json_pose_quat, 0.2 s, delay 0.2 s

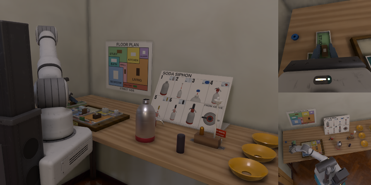R 676 295 34, 70 -31 -65, -41 -91 0, 29. Base. Camera -632 -532 422, 94 26 -21, 27 -96 2
{"arm": {"position": [0.676, 0.295, 0.034], "rotation": [0.086, 0.887, -0.191, 0.412], "gripper": 0.029}, "base": [0.000, 0.000, 0.000]}

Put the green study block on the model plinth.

{"arm": {"position": [0.676, 0.295, 0.035], "gripper": 0.001}}
